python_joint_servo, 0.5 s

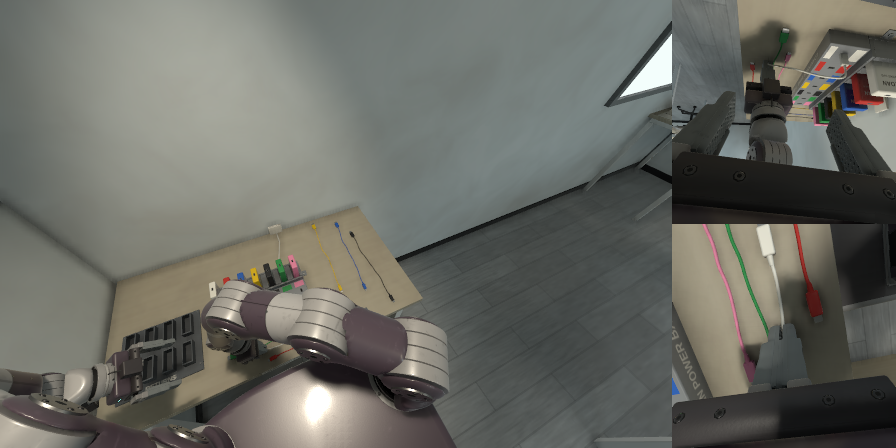R joints -53 73 17 69 -15 34 -20, 324 107 14, -1 -25 -97, -100 6 -1, 2. L joints 49 32 41 94 -135 -52 3, 321 302 193, 15 -67 -73, 99 8 13, 94. Torso joints 844. Base. Camera 14 -27 911, 61 -26 -75, -39 -92 0
right.servo_j([-0.923, 1.276, 0.304, 1.197, -0.265, 0.588, -0.351])
right.gripper.move(0.002)
left.servo_j([0.855, 0.551, 0.710, 1.638, -2.365, -0.909, 0.050])
left.gripper.move(0.094)
torso.move(0.844)
base.move(0.000, 0.000, 0.000)

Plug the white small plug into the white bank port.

right.servo_j([-0.924, 1.274, 0.303, 1.198, -0.263, 0.592, -0.352])
right.gripper.move(0.024)
